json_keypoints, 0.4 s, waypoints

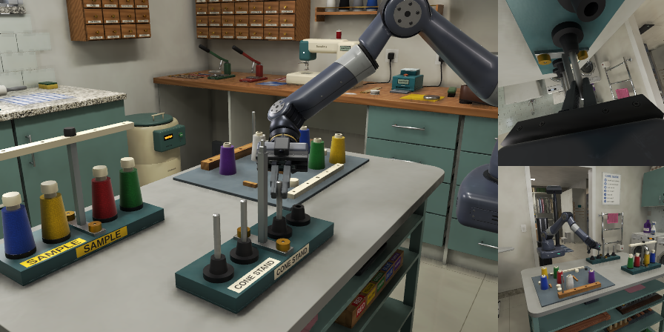R 448 451 932, -40 75 -52, -88 -47 1, 11. Base. Camera -32 1207 1274, 56 -77 -31, -81 -59 -1
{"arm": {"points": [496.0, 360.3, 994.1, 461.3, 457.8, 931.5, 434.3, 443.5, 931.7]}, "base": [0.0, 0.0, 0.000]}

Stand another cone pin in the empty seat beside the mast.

{"arm": {"points": [495.9, 360.7, 993.4, 466.2, 460.5, 930.3, 429.4, 441.0, 930.6]}, "base": [0.0, -0.1, 0.000]}
